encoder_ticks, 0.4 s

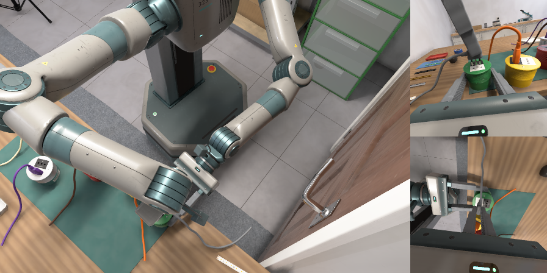R joints -29 117 27 101 117 -95 -163, 457 -524 893, -25 -2 -97, 8 -100 0, 13. L joints 64 -21 -84 73 -124 21 6, 459 -533 813, 3 -97 -25, -100 -3 0, 69. Torso joints 502. Camera 689 -588 1719, -31 30 -90, 69 72 0
1722,3383,2350,3197,3376,971,194,13,2781,1809,1098,2874,636,2291,2121,69,502

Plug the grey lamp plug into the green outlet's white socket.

1707,3380,2345,3207,3364,990,201,0,2781,1809,1098,2874,636,2291,2120,59,502
